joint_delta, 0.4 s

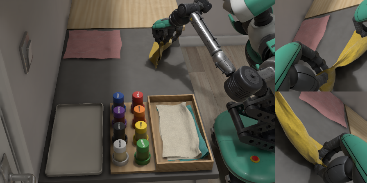R joints 138 46 -89 130 -110 98 -86, 525 -102 34, 9 -2 -100, 97 -23 9, 0, tips 16 43 122, 24 58 125, 6 57 124, -10 43 56, -22 42 50. L joints 127 43 -69 103 92 -76 18, 585 49 118, 5 -5 -100, -69 72 -7, 0, tips 16 -42 123, 24 -57 125, 6 -56 124, -10 -43 56, -22 -42 51. Torso joints 35. Base. Camera 775 1293 863, -6 -78 -63, -100 6 1

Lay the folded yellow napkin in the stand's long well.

R527528517476533469411500t500509497i499493498m500495498r500500500l501499501 L518488503484495482525500t500489496i499507498m499505497r500500500l500500500 B500500500
